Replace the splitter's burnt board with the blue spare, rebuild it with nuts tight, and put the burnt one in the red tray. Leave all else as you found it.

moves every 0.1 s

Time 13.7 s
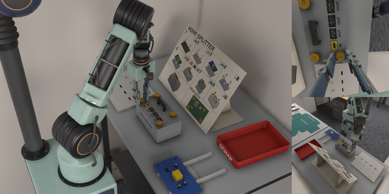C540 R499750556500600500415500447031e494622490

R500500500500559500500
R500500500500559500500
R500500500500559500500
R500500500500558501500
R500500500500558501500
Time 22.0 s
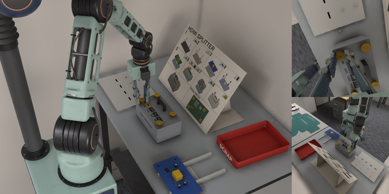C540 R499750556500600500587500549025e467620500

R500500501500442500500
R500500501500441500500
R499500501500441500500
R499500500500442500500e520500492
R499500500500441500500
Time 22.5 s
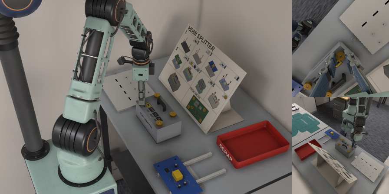C540 R499750556501600500505500600025e476619497

R499500500500441500500
R499500500500440500500
R499500500499440500500
R499500499499441500500
R499500499499441500500
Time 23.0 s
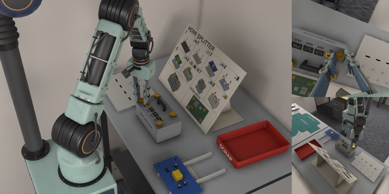C540 R499750556501600500407500537025e485620493

R499500499499441500500
R499500499500442500500
R499500498500442500500
R499500498500441500500
R500500498499440500500
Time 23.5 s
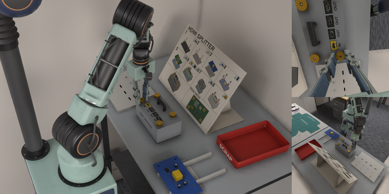C540 R499750556500600500426500433025e495622489

R500500498499442500500
R500500498500441500500
R500500499500441500500
R501500499500441500500
R501500499500442500500
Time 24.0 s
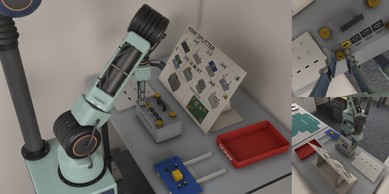C540 R499750556500600500528500404025e505627486

R501500499500441500500
R501499499500444500510
R501499500500466500506
R500500500500489500500
hold
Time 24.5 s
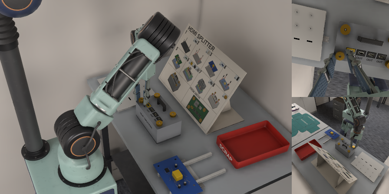C540 R499750556500600500580500440031e512632483

R500501500500500500500
R500500500
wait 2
R500500500500525500500e495496501
R500500500500550500500
R499500500500558500500
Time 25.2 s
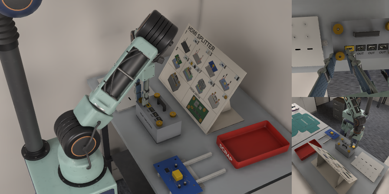C540 R499750556500600500563500422031e509630484

R499500500500560500500
R500500500500559500500
R500500500500559500500
R500500500500559500500
R500500500500559501500
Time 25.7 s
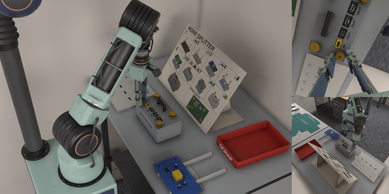C540 R499750556500600500446500416031e498624488

R500499501500558501500
R500500500500558500500
R500500501500559500500
R500500500500559500500
R500500500500559500500
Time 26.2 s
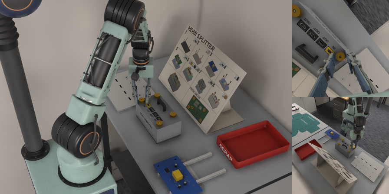C540 R499750556500600500400500501031e488620492

R500500500500558500500
R500500500500559500500
R500500500500558500500
R500500500500559501500
R501500500500559501500
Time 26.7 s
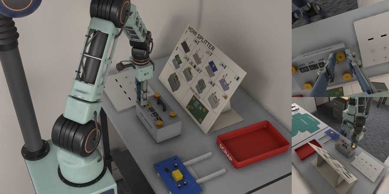C540 R499750556500600500467500594031e479619496

R501500500500559500500
R500500500500559500500
R499500500500559500500
R500500499500559500500
R500500499500559500500e487501506
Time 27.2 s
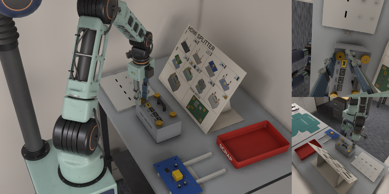C540 R499750556500600500571500570031e469619499

R500500499500554500488
R500501500500534500500
hold
R500500500
R500500500500495500500
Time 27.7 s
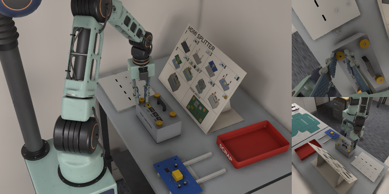C540 R499750556500600500597500525024e466619501

R500500500500475500494
R500500501500453500500
R500500501500443500500
R500500501500441500500
R500500500500441500500
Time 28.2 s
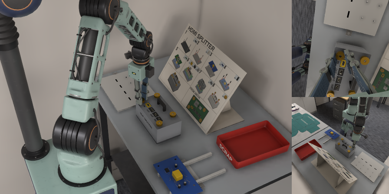C540 R499750556500600500548500588024e472619498

R499500500500441500500
R499500500500441500500
R499500500500442500500
R500500500500441500500
R500500500500441500500
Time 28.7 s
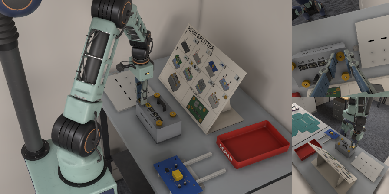C540 R499750556501600500442500581024e481619495

R500500500500441500500
R499500500500440500500
R499500500500441500500
R499500500500441500500
R499500500500441500500
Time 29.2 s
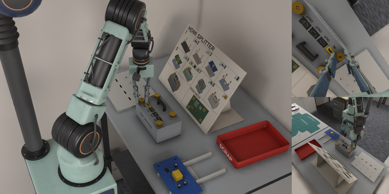C540 R499750556500600500401500483023e490621491

R499500500500440500500
R499500500500441500500
R499500499500442499500
R499500499500442499500e521509492
R499500499500441500500
